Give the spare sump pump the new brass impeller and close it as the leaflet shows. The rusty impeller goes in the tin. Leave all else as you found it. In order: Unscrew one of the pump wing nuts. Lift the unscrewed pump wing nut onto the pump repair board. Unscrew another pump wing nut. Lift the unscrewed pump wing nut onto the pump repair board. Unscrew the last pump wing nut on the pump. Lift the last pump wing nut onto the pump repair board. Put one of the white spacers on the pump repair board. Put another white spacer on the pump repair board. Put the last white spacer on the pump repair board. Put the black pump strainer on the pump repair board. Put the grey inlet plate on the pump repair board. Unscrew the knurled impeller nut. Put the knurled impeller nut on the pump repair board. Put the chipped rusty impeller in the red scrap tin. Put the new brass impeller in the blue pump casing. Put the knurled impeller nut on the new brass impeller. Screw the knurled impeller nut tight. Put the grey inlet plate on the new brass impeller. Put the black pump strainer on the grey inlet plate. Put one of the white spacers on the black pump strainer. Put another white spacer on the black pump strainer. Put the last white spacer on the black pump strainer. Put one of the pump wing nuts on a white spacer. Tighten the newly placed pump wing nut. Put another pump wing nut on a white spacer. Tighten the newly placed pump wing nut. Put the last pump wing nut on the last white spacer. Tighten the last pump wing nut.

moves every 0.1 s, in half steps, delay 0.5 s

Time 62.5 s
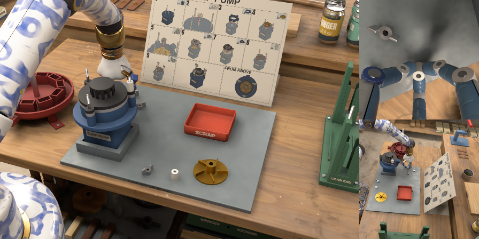C538 R457676493500600500402500481010t500487646i511507645m489507645e447568426

Rt500498500i502501499m498501499
R501498498t500497500m498501500
R501496498t500492500i507504500m493504500
R500492500i507504501m493504501
R500472500t500494501i506503502m494503501
R500448500i503502501
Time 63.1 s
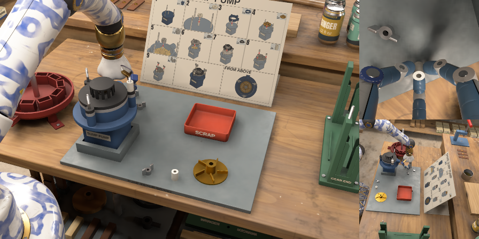C538 R457676493500600500402500481014t500485646i513508645m487508646e447568426

R499422497i502501501m498501501
R498404499
R500396500
R501396498
R502396492
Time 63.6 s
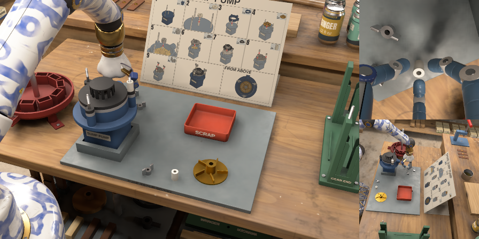C538 R457673493500600500402500481030t500477646i520511646m480512646e447566425

R506398480
R516408461
R525426441
R530448423
R535470410
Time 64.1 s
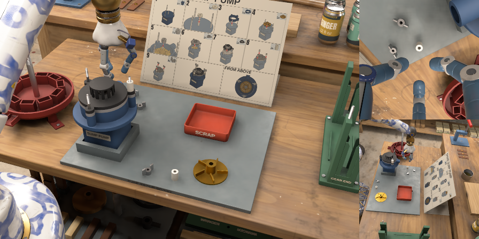C538 R457647493500600500402500481033t500475647i521512647m479512647e444555417

R537486404
R537498404
R532512419
R523524440
R512540468
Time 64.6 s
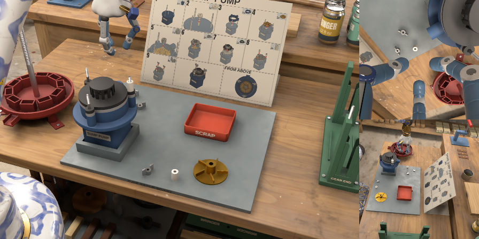C538 R462625480500600501402500481033t500475647i521512647m479512647e443542403

R506552489
R503548499
R500534500500502500500
R498518499
hold
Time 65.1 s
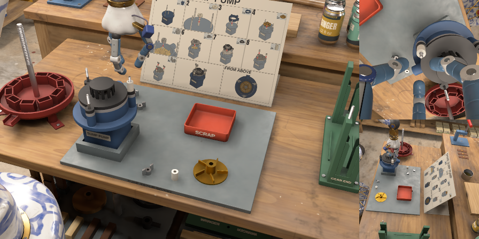C538 R471625458500600501402500481033t500475647i521512647m479512647e441533387

hold
hold
Rt500506500i495497500m505497500
Rt500511500i490494500m510494500
Rt500511500i490494500m510494500
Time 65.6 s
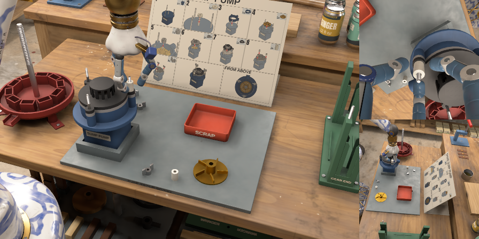C538 R472636456500600500402500482033t500475647i521512647m479512647e443535390

Rt500504499i495497498m505497498
Rt500502500i498499500m502499500
Rt500503499i496498499m504498499
Rt500508497i491495496m509495496
Rt500511495i486492492m514492492
R500494500i486492492m514492492
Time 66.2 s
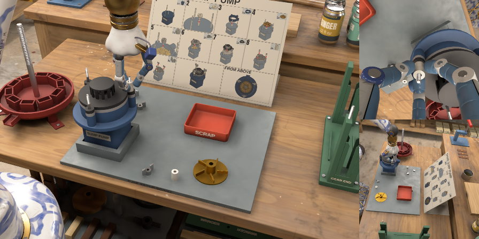C538 R472636456500600500402500482014t500486647i513507647m487507647e443535390

R501482498t500510495
R501462498i487493493
R500440500
R510438507
R526452514
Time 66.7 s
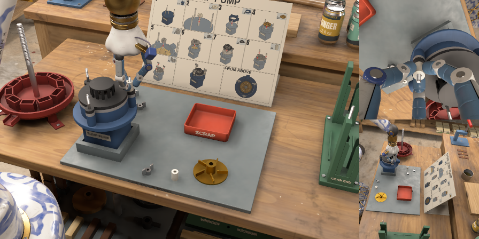C538 R472636456500600500402500482010t500487646i511507646m488507646e443535390

R548478528
R570506542
R574536544
R563562536
R543580525
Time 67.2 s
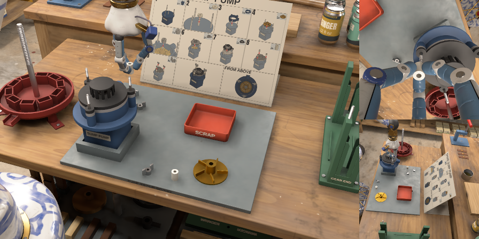C538 R473623457500600500402500482010t500487646i511506646m488507646e441533387

R524594515
R510602507
R502604501
R500602500
R498604499e514534530
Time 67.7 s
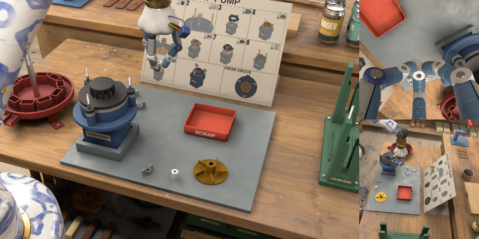C538 R490631467499600499402499482010t500487646i511506646m488507646e453543397

R498594499
R497578501
R500556500
R500532500
R498516499
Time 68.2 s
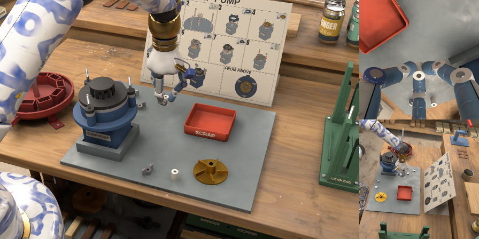C538 R492659468499600500402499482010t500487646i511506646m488507646e460554405

hold
hold
hold
R500500500500498500500t500505498i494496497m507496497
Rt500499500i499500500m501500500
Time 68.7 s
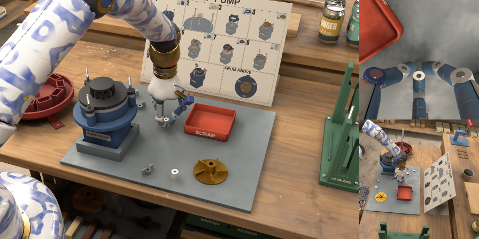C538 R492675468499600500402499482010t500487646i511506646m488507646e463562411

Ri501500500m499500500
Rt500499500i501501500m499501500
Rt500498499i502501499m498501499
Rt500497500i502501500m498501500
R500498500t500491500i507504500m493504500
R500492500t500487500i512507500m489507500
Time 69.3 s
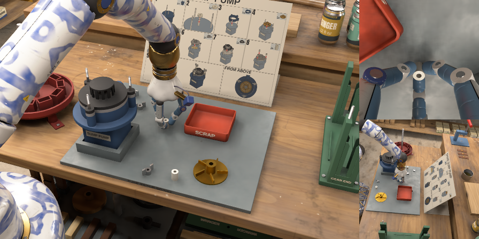C538 R492675468500600500402500481012t500486647i512507647m487507647e463562411

R500470500t500484500i515509500m486509500
R500446500500502500500t500483500i516509500m484509500
R499422497500514500500t500485500i515508500m486508500
R501404498500528500500t500490500
R500398500500538500500i505503500m495503500
R498396499499542502500
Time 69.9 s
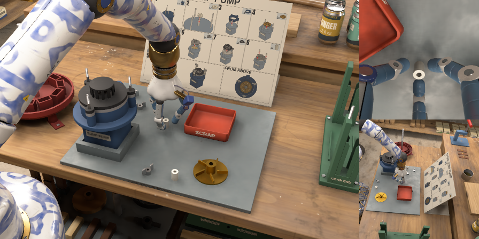C538 R492674468500600500402500481034t500474646i521512646m479512647e463562411

R492396498499542502500
R481398492499542502500
R461410484499544502500
R441424475499544502500
R424446469499542502500
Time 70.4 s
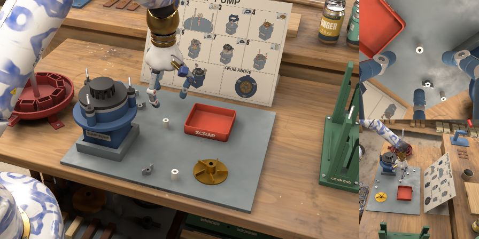C538 R492650468500600501400500504070t500456647i538521646m463522647e457551405

R411470464499542502500
R404488463499544502500
R404498463499542502500
R419510468499534502500
R440522477499524502500
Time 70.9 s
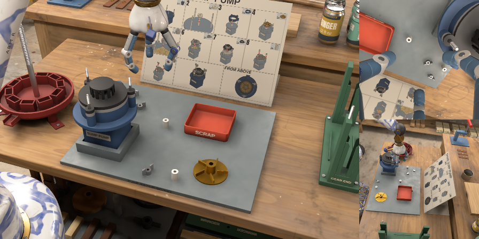C538 R482626464500600501410500544071t500456646i538522646m462522647e446539397

R466542487497514501500
R488554496497506501500
R497550501
R500534500
R501516498
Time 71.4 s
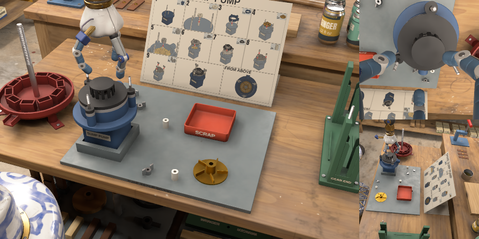C538 R458624454501600501431500573071t500456646i538522646m462522647e431529384

hold
R500502500
hold
Rt500503500i498499500m503498500
Rt500508500i493496500m507496500
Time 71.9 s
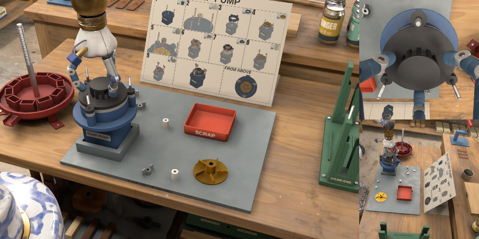C538 R456636453500600500435500576071t500456646i538522646m462522647e431531387

Rt500512500i490494500m511494500
Rt500508500i493496500m506496500
Rt500504499i494497499m506496498
Rt500510497i488493496m513492495
Rt500516495i480488492m520488492
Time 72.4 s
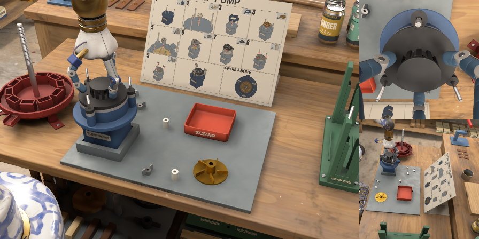C538 R456636453500600500435500576068t500458647i537521646m464521647e431531388

R500498500t500516495m520489492
R500496500
R500486500
R500472500
R501448498
R504428497
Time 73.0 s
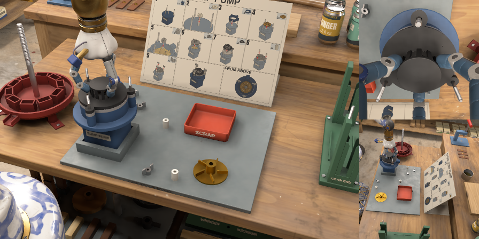C538 R456636453500600500435500576052t500466646i530517646m471517646e431531388

R516434495
R536452492
R565476485
R588494479
R601500477
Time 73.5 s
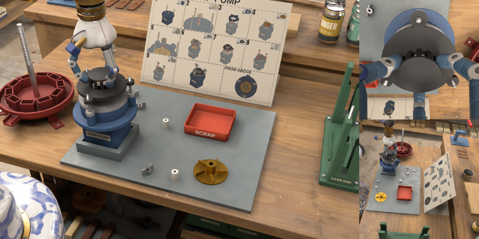C538 R456628453500600500435500576052t500466646i530517646m471517646e430529385

R601500477m518488492
R601504477
R596514477
R576542481
R549568490
